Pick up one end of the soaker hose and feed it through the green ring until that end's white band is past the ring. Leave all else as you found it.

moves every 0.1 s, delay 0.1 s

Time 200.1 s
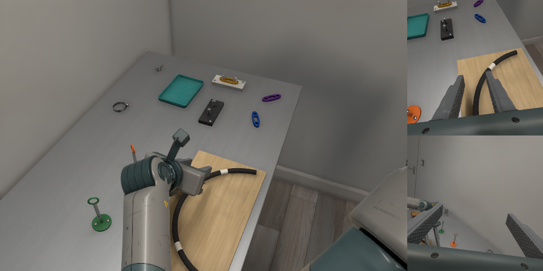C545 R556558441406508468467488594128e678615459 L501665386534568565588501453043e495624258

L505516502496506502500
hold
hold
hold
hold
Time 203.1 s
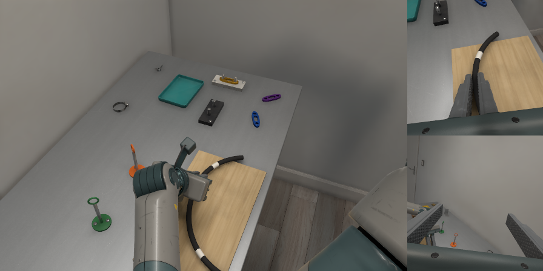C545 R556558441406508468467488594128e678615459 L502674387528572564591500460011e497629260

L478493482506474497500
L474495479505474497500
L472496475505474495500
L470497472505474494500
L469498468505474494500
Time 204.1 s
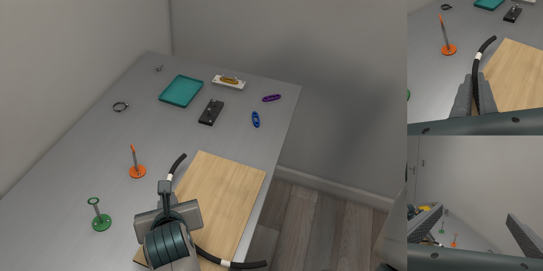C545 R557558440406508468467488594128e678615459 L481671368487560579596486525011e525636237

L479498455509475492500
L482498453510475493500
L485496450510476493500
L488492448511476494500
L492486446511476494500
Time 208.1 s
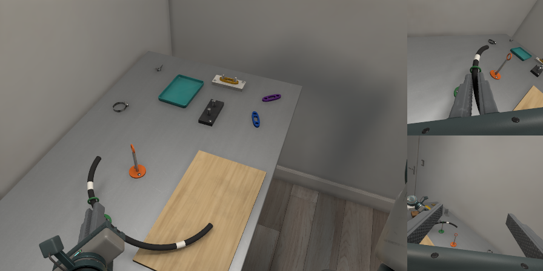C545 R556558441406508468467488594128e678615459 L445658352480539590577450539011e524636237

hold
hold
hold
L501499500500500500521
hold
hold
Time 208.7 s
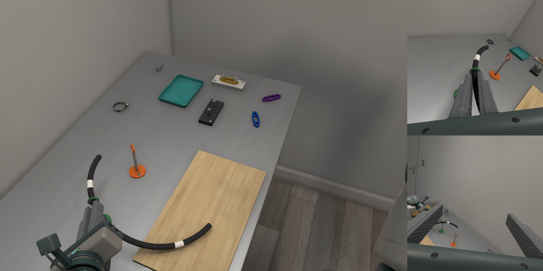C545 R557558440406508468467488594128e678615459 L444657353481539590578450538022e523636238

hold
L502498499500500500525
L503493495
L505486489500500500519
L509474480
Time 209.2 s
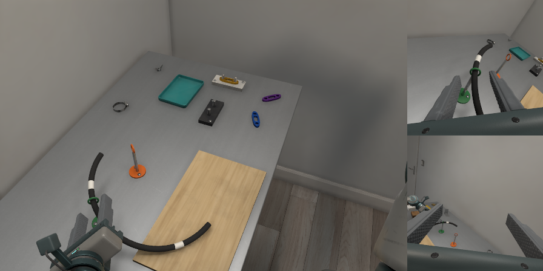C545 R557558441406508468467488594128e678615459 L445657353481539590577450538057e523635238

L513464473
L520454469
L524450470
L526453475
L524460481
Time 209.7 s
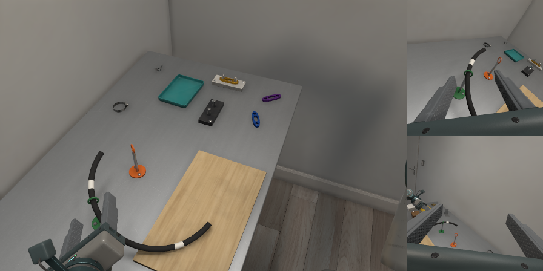C545 R557558440406508468467488594128e678615459 L449644343480539590577450539076e527629228

L517473488
L510485494
hold
hold
L502498500
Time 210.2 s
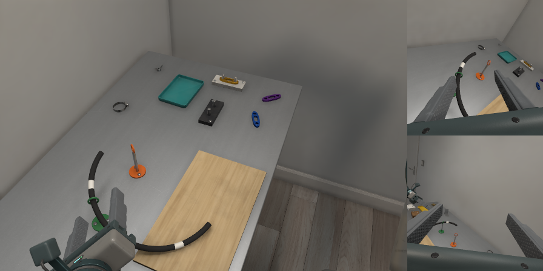C545 R557558441406508468467488594128e678615459 L455635338481539590577450539076e531625223

hold
hold
hold
hold
hold
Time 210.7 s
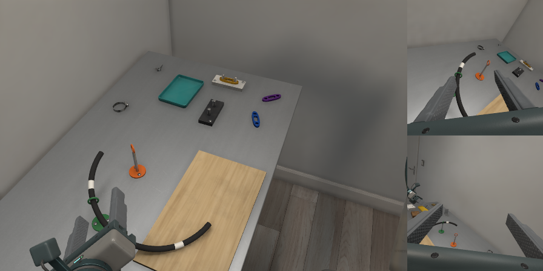C545 R557558440406508468467488594128e678615459 L456634338481539590577450538076e531625223

hold
hold
hold
hold
hold
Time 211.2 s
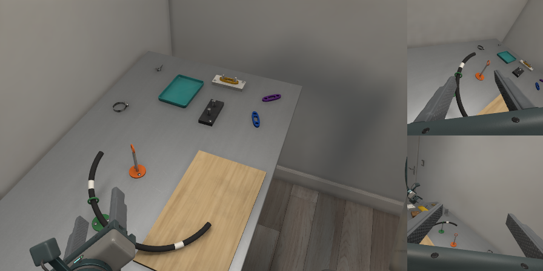C545 R557558440406508468467488594128e678615459 L455634338481539590577450538076e531625223

done
